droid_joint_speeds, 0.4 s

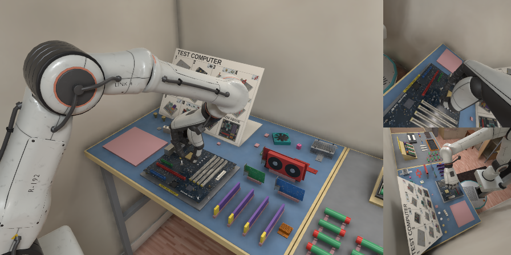R joints -1 27 92 12 89 -145, 581 140 69, 0 1 -100, -26 97 1, 11, tips 22 43 177, 22 90 178, 9 61 105, -14 57 94, -30 55 85. Torso joints 406. Base. Camera 165 -453 667, 49 67 -56, 79 -61 -4

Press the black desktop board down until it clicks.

[0.04, 0.03, 0.04, 0.02, -0.07, -0.05, 1.00, -0.001, 0.014, 0.000, 0.003, -0.019, 0.000, 0.000, 0.000, 0.000, 0.000, 0.000, 0.000, 0.000, 0.000, 0.000, 0.000, 0.000, 0.000, 0.000]
